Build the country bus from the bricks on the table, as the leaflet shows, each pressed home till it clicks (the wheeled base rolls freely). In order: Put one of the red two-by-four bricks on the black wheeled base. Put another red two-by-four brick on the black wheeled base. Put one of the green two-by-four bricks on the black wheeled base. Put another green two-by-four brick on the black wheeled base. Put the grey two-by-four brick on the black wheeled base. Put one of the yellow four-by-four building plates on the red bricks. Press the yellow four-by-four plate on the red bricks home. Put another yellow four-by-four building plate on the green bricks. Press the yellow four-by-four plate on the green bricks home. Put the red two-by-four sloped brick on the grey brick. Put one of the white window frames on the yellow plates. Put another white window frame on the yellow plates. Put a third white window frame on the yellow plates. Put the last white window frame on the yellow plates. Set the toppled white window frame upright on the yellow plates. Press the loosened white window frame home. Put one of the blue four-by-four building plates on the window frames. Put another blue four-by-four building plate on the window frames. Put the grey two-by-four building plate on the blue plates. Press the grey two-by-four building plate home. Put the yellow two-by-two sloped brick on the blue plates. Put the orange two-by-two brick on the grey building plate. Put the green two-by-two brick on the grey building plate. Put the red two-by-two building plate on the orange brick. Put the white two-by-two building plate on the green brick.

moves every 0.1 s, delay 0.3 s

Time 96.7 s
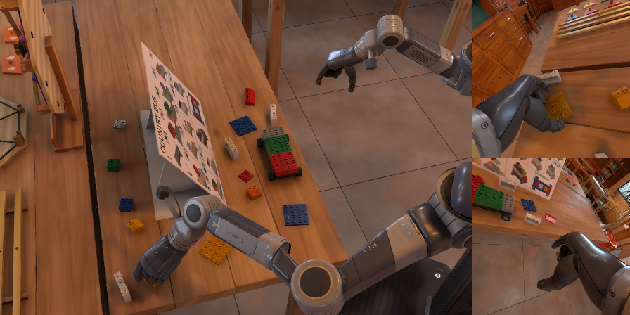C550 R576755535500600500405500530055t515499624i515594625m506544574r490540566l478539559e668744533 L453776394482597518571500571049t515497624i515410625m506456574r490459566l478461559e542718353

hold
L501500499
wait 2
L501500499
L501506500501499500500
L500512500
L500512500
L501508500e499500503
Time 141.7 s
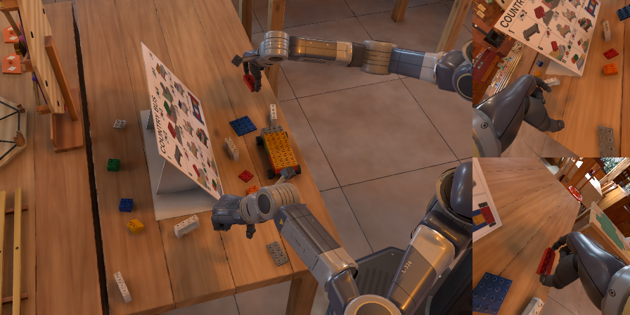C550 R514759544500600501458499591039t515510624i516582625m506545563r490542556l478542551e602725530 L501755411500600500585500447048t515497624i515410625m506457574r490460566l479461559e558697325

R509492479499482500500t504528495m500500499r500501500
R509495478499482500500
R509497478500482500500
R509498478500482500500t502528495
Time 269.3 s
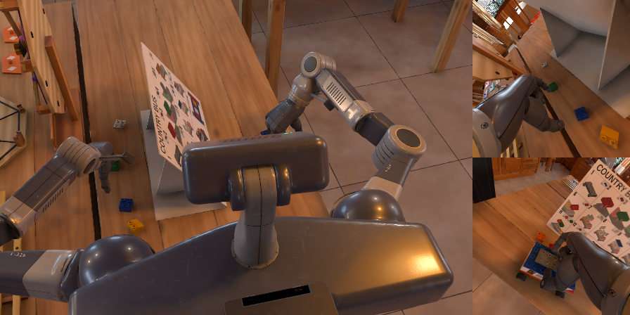C550 R535757475509599489411503455026t518519607i518574607m506544566r490542558l478541553e593712432 L421755449500600500504500400048t515497624i515410625m506457574r490460566l479461559e382697354

R509496502507499497500i499500501m500500503r500500502
R510497503508498497500r500500502l501499503
R510498503508498497500i499500500r500500502
R510498503509499496500r500500502
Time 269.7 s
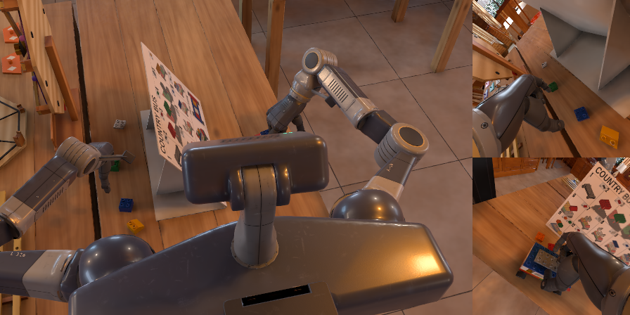C550 R536754475510599493411506455026t517518607i517576607m506543573r490541562l478539557e594710431 L421755449500600500504500400048t515497624i515410625m506457574r490460566l479461559e382697354

R509498503508499496500r500500502
R506502502505499498500
R502506500
R500509499
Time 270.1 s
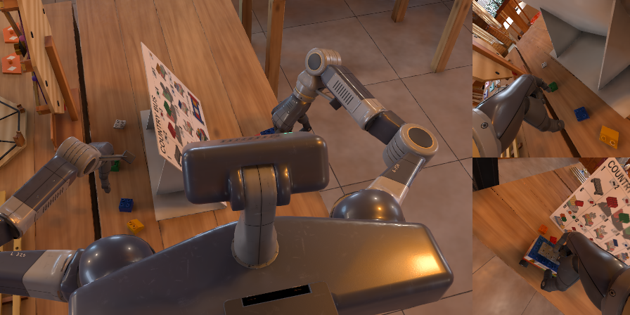C550 R541753478516599506413517454026t517518607i516576608m506543574r490540565l479539559e598709429 L421755449500600500504500400048t515497624i515410625m506457574r490460566l479461559e382697354

R500510499
R501511499
R502512500e499502500
Ri499503504
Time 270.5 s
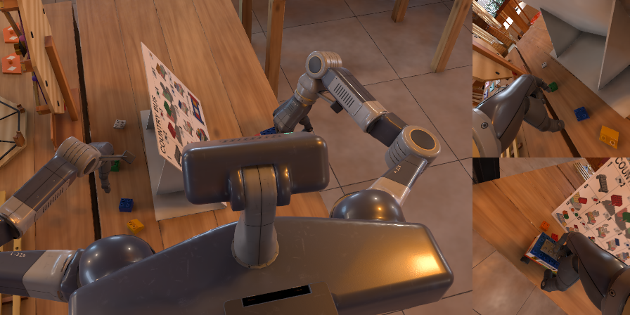C550 R541755478516598509413518454025t517518607i517574606m506543574r490540566l479539559e599709429 L421755449500600500504500400048t515497624i515410625m506457574r490460566l479461559e382697354

R503509500
R503503500i499504505
R503497500i499505506
R502494500i499505504
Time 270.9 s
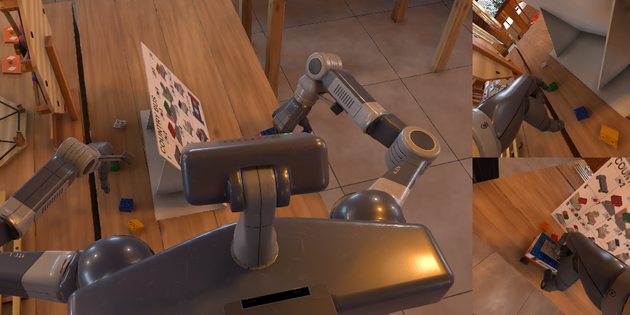C550 R541756478515599509413517454025t517518607i517573605m506543574r490540566l479539559e599709429 L421755448500600500504500400048t515497624i515410625m506457574r490460566l479461559e383697354

R501492499
hold
Ri500499499
Ri501497498
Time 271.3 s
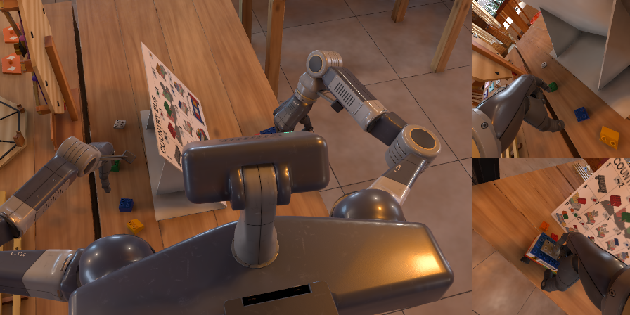C550 R541754478516598508413518454027t517518607i516578610m506543574r490540566l479539559e599708429 L421755449500600500504500400048t515497624i515410625m506457574r490460566l479461559e383697354

hold
R500499499
R500497499i500500499
R501496499
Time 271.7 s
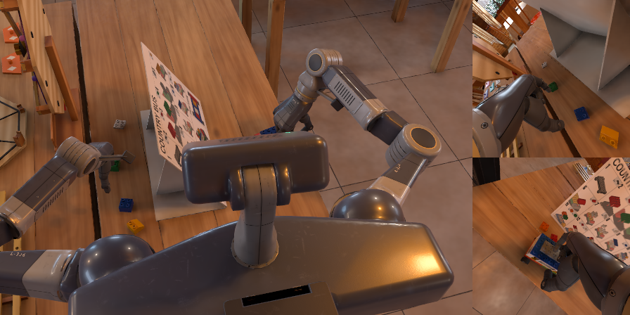C550 R541753478517598509413519454026t517518607i516576608m506543574r490540566l479539559e599708429 L421755449500600500504500400048t515497624i515410625m506457574r490460566l479461559e382696354

R506497502
R510499504
R508502503
R503505500
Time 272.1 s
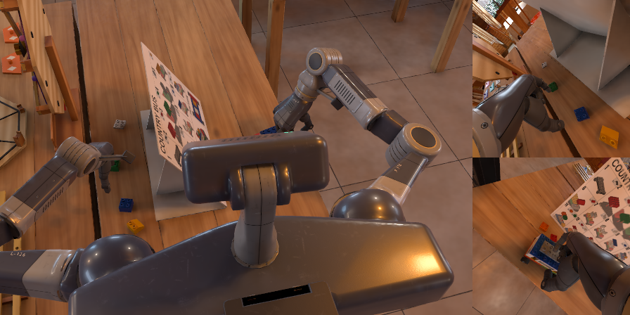C550 R542752478517598509413519454026t517518607i517576607m506543574r490540566l479539559e599708429 L421755449500600500504500400048t515497624i515410625m506457574r490460566l479461559e382696354

R500508499
R500509499
R501509499
R502510500i499501502e499501501
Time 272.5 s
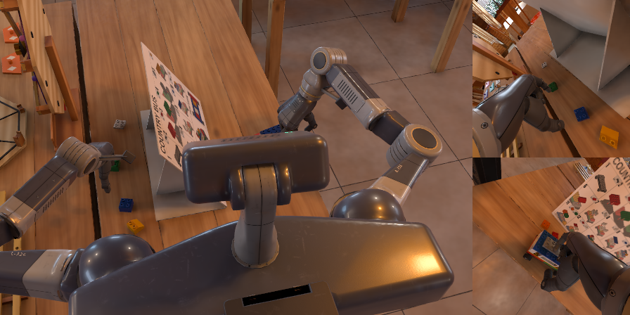C550 R544754480517598509413519454026t517518607i516576607m506543574r490540566l479539559e599708429 L421755449500600500504500400048t515497624i515410625m506457574r490460566l479461559e382696354

R502509501
R502506500i499504504
R502500500i499505505
R502494500
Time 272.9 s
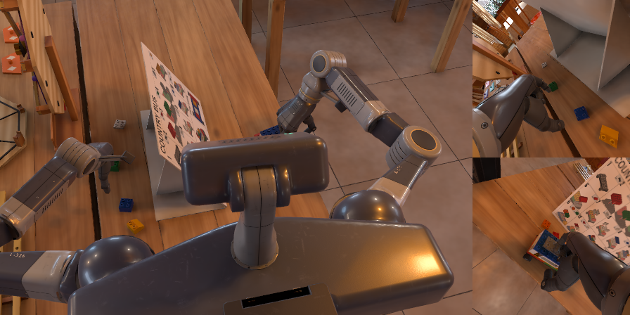C550 R544755479515598508413518454025t517518607i517573605m506543574r490540566l479539559e599709428 L421755448500600500504500400048t515497624i515410625m506457574r490460566l479461559e382697354

R501491499i499505504
R500490498
R500493498i500499499
Ri501497498
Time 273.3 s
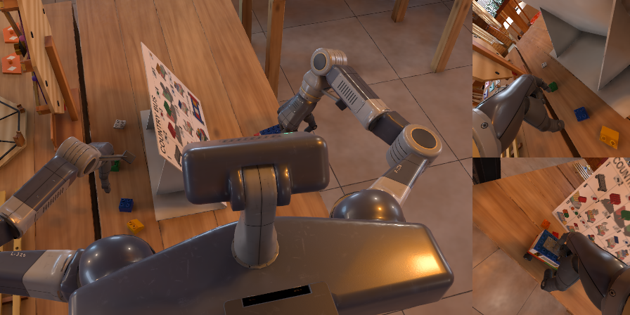C550 R544754480516598508413518454027t517518607i516577609m506543574r490540566l479539559e599708429 L421755449500600500504500400048t515497624i515410625m506457574r490460566l479461559e383697354

hold
Ri500499499
R500500500
R497500502
R493501504
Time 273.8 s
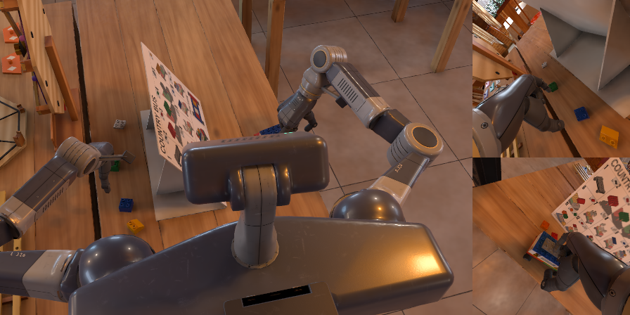C550 R544752479517598509413519454026t517518607i517576608m506543574r490540566l479539559e600707429 L421755449500600500504500400048t515497624i515410625m506457574r490460566l479461559e382697354

R491502506
R491503506
R495505503
R499507500
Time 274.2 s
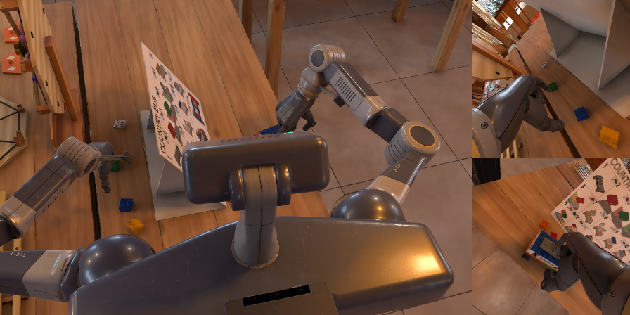C550 R543752481517598509413519454026t517518607i516575608m506543574r490540566l479539559e598707430 L421755449500600500504500400048t515497624i515410625m506457574r490460566l479461559e382697354

R501509499
R501510499
R501512499
R502513500e499503500
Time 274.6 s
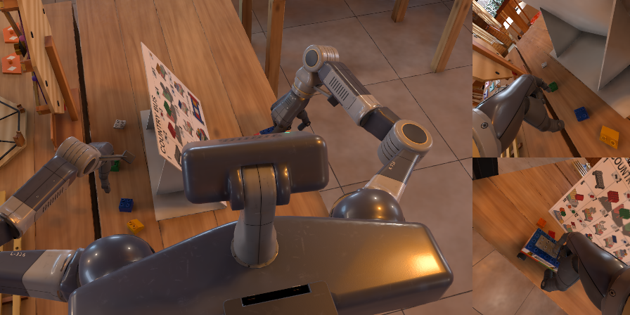C550 R540754483517598509413519454026t517518607i516575608m506543574r490540566l479539559e595708431 L421755449500600500504500400048t515497624i515410625m506457574r490460566l479461559e382697354

R503512500i499504503
R504510500i499506505
R504502501
R504494501i499507506
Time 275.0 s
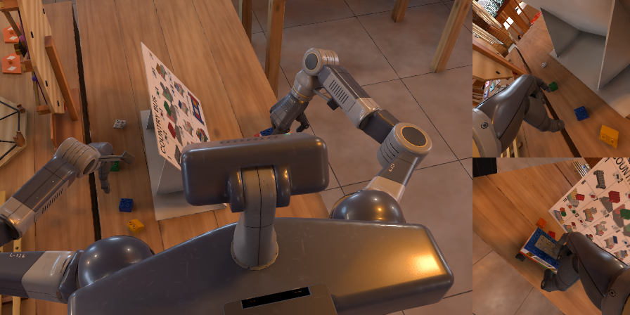C550 R539756482515599509413517454024t517518607i517572604m506543574r490540566l479539559e595709431 L421755448500600500504500400048t515497624i515410625m506457574r490460566l479461559e382697354

R502491500i499506505
R501491498i499505503
R501493498i500501500
Ri500497498
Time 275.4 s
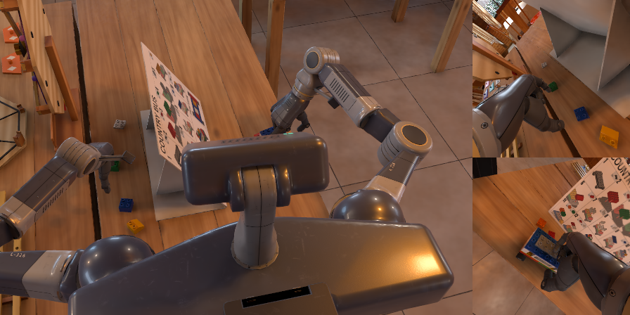C550 R540755483515598508413517454026t517518607i516575608m506543574r490540566l479539559e595708431 L421755449500600500504500400048t515497624i515410625m506457574r490460566l479461559e383697354

R500499499i501496497
Ri500497498
Ri500499499
hold
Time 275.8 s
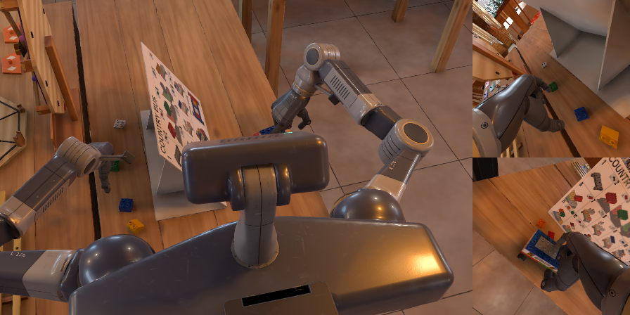C550 R540752482516598509413519454027t517518607i516578610m506543574r490540566l479539559e595707431 L421755449500600500504500400048t515497624i515410625m506457574r490460566l479461559e382697354

R499495498500501500500t500499500i500501500 L496499497
R497486496500502501500 L488498493
R491480488501505501500e506492498 L478497488
R482480476502508502500e512495494 L469497484
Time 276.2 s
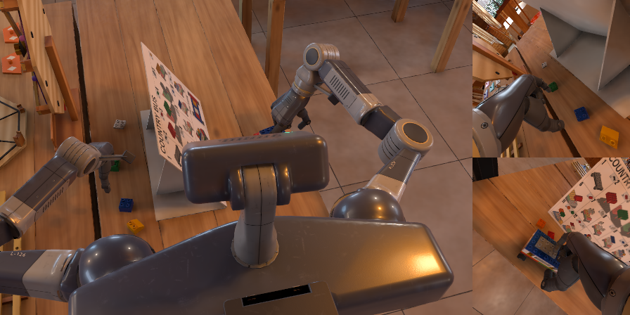C550 R540752483517598509413519454026t517518607i516575608m506543574r490540566l479539559e595707431 L421755449500600500504500400048t515497624i515410625m506457574r490460566l479461559e382697354

R476484465502510503500e516501490 L461497481
R474489458502512503500e517506488 L456499478
R474494454502513503500e516506488 L454500477
R475497452502513503500e514505489 L454500478
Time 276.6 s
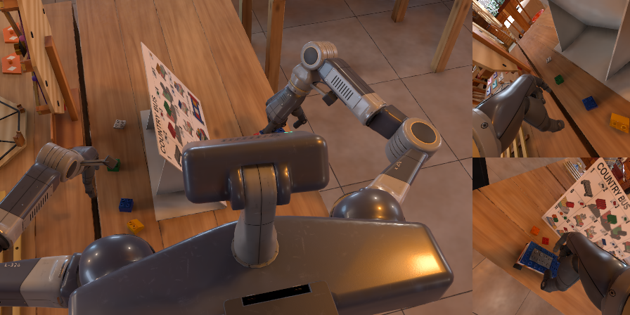C550 R534745476515598509409518462027t517517607i516576608m506543574r490540566l479539559e598705430 L410754443500600500504500400048t515497624i515410625m506457574r490460566l479461559e382697346

R475500452502513503500e511504491 L457500479
R474501453502513503500e506502495 L462501481
R474501453503513503500e502498499 L470500485
R473503454503513503500e496495504 L478500489
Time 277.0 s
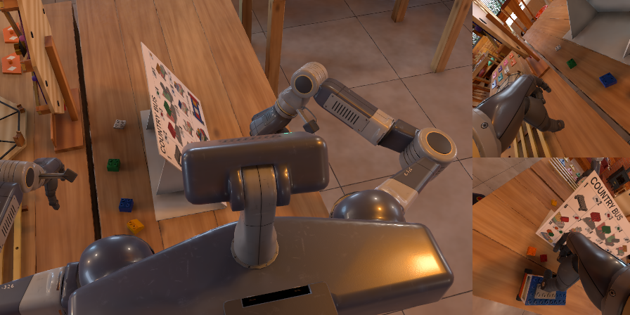C550 R523742456514599510403515481027t517517607i516576608m506543574r490540566l479539559e606706425 L390754434500600500504500400048t515497624i515410625m506457574r490460566l479461559e383698331

R471504455503513503500 L488500493
R468504457503513502500 L496500497
R465505459503513502500
R462507462503513502500
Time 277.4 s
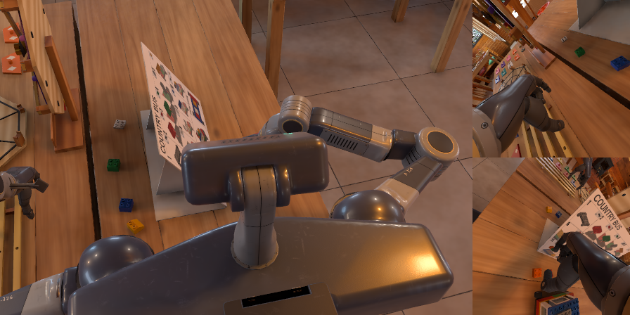C550 R510744436512598513401512501027t517517607i516576608m506543574r490540566l479539559e606705424 L378755428500600500504500400048t515497624i515410625m506457574r490460566l479461559e384701325

R459508467503513502500e437492528
R456509473503513502500e428494522
R453511480503513502500e424498513
R451512487504513502500e425502504
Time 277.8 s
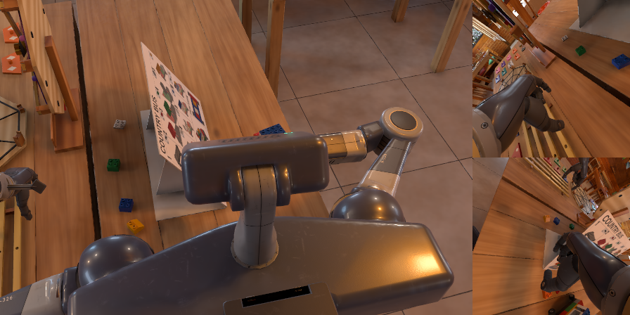C550 R492747418512598516403509523027t517517607i516576608m506543574r490540566l479539559e582700438 L377755428500600500504500400048t515497624i515410625m506457574r490460566l479461559e384702325

R451514495504513501500e432504497 L501499499
R451516502504512501500e442507492
R452517509504512501500e449507488
R454519515504513501500e454508485
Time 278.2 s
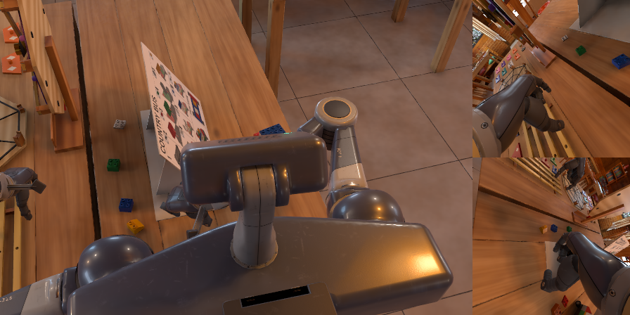C550 R470752412514597518409506542027t517517607i516576608m506543574r490540566l479539559e550700440 L377755428500600500504500400048t515497624i515410625m506457574r490460566l479461559e384702325

R458522519504513500500e460510484
R461525522504512500500e465511483
R466528522503511501500
R475530519503509501500
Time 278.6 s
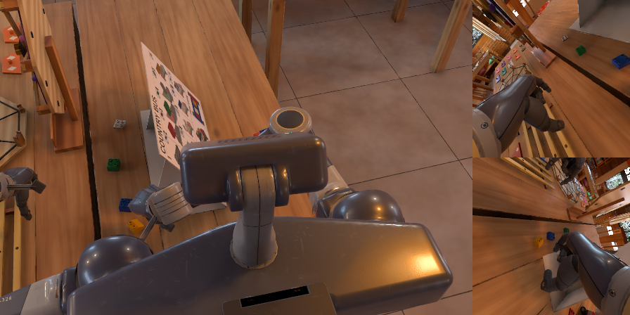C550 R452760417517596521417503556027t517517607i516576608m506543574r490540566l479539559e533702436 L377755428500600500504500400048t515497624i515410625m506457574r490460566l479461559e384701324

R485528513502506500500
R494523507501503500500
R499515503501502501500
hold
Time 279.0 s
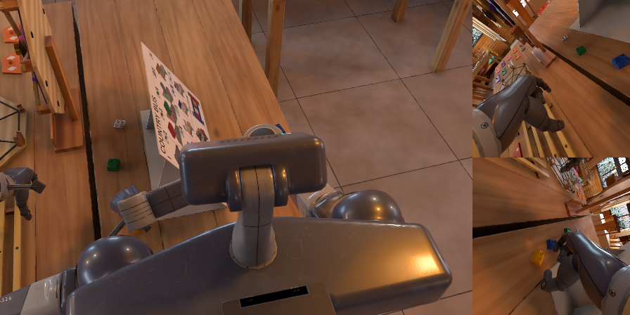C550 R438772426521595522427501568027t517517607i516576608m506543574r490540566l479539559e520708429 L377755428500600500504500400048t515497624i515410625m506457574r490460566l479461559e384701324

hold
hold
hold
hold
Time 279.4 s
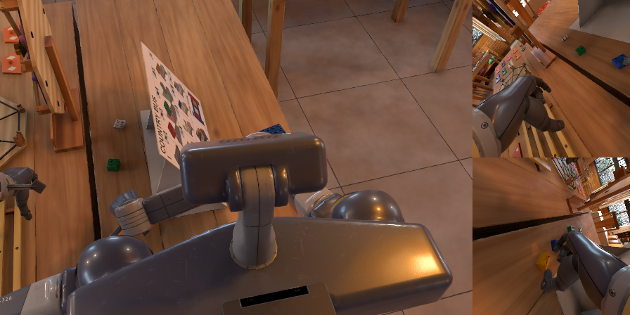C550 R437777427521595522429500570027t517517607i516576608m506543574r490540566l479539559e517712426 L377755428500600500504500400048t515497624i515410625m506457574r490460566l479461559e384701324

R502499500 L501499500
L501499501
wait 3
R501506499t501509500i501492500
R501513498500501499500t501512500i501488500
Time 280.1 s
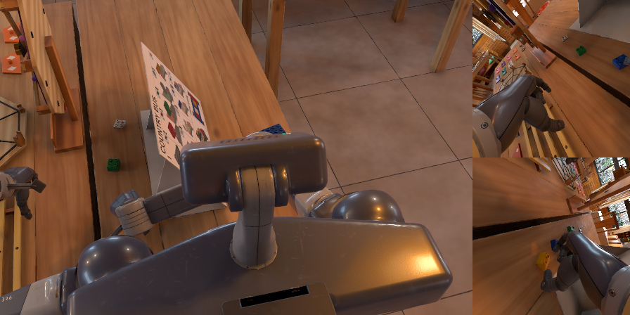C550 R437777427521595522429500570027t517517607i516576608m506543574r490540566l479539559e518712427 L377755429500600500504500400048t515497624i515410625m506457574r490460566l479461559e384701325

R501513498i502489500e496503496 L501499499
R500507499500500500500t500506500i501495500
R500504499t500498499i501496498m500500499r500500499
Rt500504497i501491495m500500497r500500497l501500498
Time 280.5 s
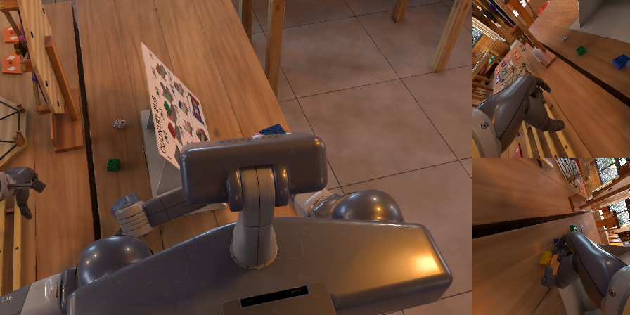C550 R437781427523595522429500571015t517525607i517568608m506543574r490540566l479539559e517714426 L377755429500600500504500400048t515497624i515410625m506457574r490460566l479461559e384701325

Rt501509495i502487493
R502501499i502489495m500500497r500500497l501500497
Rt502513496i502485495m500500497r500500497
Rm500500497l501500498
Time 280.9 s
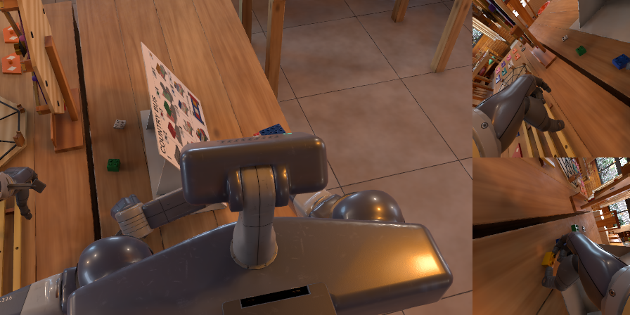C550 R437782427522595522429500571016t516524606i517567607m506543571r490540564l479539558e516714425 L377755429500600500504500400048t515497624i515410625m506457574r490460566l479461559e384701325

R502498500t502513495m500500497r500500497l500500498
R502495500
R501487500t501511495i502487494m500500497r500501497l500501498
R501477499500499500500t500507497i501491496m500500497r500501497l500501498
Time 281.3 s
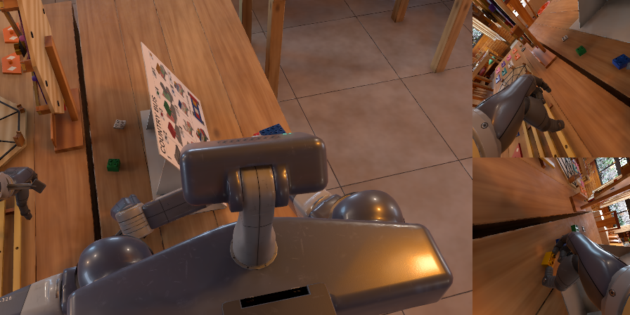C550 R437782427522595522429500570016t517524607i517567608m506543568r490540561l479539555e516714425 L377755428500600500504500400048t515497624i515410625m506457574r490460566l479461559e384701325

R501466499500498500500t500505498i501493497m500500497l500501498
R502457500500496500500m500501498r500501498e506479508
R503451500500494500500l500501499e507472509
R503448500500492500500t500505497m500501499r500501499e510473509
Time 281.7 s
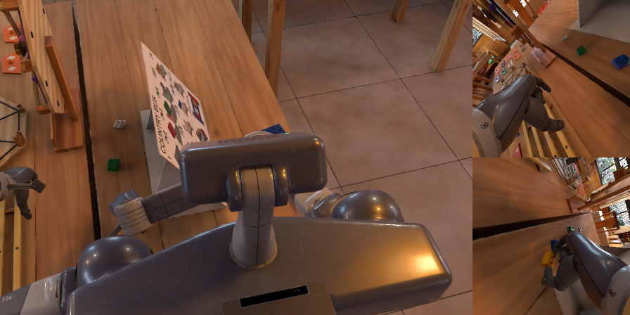C550 R437775427522595522428501570015t518524607i517566608m507543565r490541558l479540553e517711426 L377755428500600500504500400048t515497624i515410625m506457574r490460566l479461559e384701325

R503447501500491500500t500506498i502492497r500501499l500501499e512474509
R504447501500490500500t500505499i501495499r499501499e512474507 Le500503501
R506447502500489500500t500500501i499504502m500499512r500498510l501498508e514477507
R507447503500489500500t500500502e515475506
